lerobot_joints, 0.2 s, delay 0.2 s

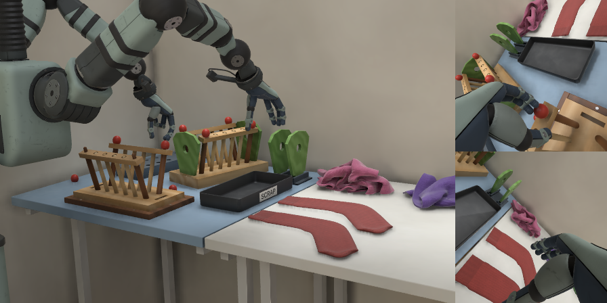R joints 164 49 12 111 39 -7 -42, 503 -358 252, -1 0 -100, 100 0 -1, 81, tips 13 -10 103, 18 89 104, 3 90 105, -11 90 102. L joints 148 -7 34 110 16 -14 15, 455 -10 193, -26 -5 -97, -95 17 24, 33, tips 13 -17 104, 20 -62 105, 5 -62 105, -8 -34 56. Torso joints 724. Base. Camera -658 -1449 531, 67 71 -21, 72 -70 -4
{"right_j1.pos": 163.8, "right_j2.pos": 49.4, "right_j3.pos": 12.3, "right_j4.pos": 111.0, "right_j5.pos": 38.6, "right_j6.pos": -7.0, "right_j7.pos": -41.7, "right_grip.pos": 100, "right_thumb_x.pos": 12.5, "right_thumb_y.pos": -10.4, "right_thumb_z.pos": 103.3, "right_index_x.pos": 17.7, "right_index_y.pos": 89.0, "right_index_z.pos": 104.3, "right_middle_x.pos": 3.3, "right_middle_y.pos": 89.6, "right_middle_z.pos": 105.3, "right_ring_x.pos": -10.5, "right_ring_y.pos": 89.9, "right_ring_z.pos": 102.2, "left_j1.pos": 147.7, "left_j2.pos": -7.2, "left_j3.pos": 33.7, "left_j4.pos": 110.0, "left_j5.pos": 16.0, "left_j6.pos": -14.5, "left_j7.pos": 14.9, "left_grip.pos": 41, "left_thumb_x.pos": 12.8, "left_thumb_y.pos": -16.5, "left_thumb_z.pos": 104.2, "left_index_x.pos": 20.1, "left_index_y.pos": -62.5, "left_index_z.pos": 105.3, "left_middle_x.pos": 5.4, "left_middle_y.pos": -62.0, "left_middle_z.pos": 105.0, "left_ring_x.pos": -8.4, "left_ring_y.pos": -33.7, "left_ring_z.pos": 55.5, "t1.pos": 724.2, "forward.pos": 0.0, "left.pos": 0.0, "turn_left.pos": 0.0}

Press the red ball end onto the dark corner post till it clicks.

{"right_j1.pos": 163.6, "right_j2.pos": 49.4, "right_j3.pos": 12.4, "right_j4.pos": 110.9, "right_j5.pos": 38.5, "right_j6.pos": -7.0, "right_j7.pos": -41.8, "right_grip.pos": 100, "right_thumb_x.pos": 12.5, "right_thumb_y.pos": -10.3, "right_thumb_z.pos": 103.3, "right_index_x.pos": 17.8, "right_index_y.pos": 89.0, "right_index_z.pos": 104.3, "right_middle_x.pos": 3.3, "right_middle_y.pos": 89.6, "right_middle_z.pos": 105.3, "right_ring_x.pos": -10.6, "right_ring_y.pos": 89.9, "right_ring_z.pos": 102.2, "left_j1.pos": 146.3, "left_j2.pos": -7.7, "left_j3.pos": 33.4, "left_j4.pos": 110.9, "left_j5.pos": 15.8, "left_j6.pos": -12.2, "left_j7.pos": 15.2, "left_grip.pos": 41, "left_thumb_x.pos": 12.1, "left_thumb_y.pos": -15.9, "left_thumb_z.pos": 104.3, "left_index_x.pos": 20.1, "left_index_y.pos": -62.9, "left_index_z.pos": 105.1, "left_middle_x.pos": 5.4, "left_middle_y.pos": -61.6, "left_middle_z.pos": 105.0, "left_ring_x.pos": -8.7, "left_ring_y.pos": -33.9, "left_ring_z.pos": 55.2, "t1.pos": 724.0, "forward.pos": 0.0, "left.pos": 0.1, "turn_left.pos": 0.0}
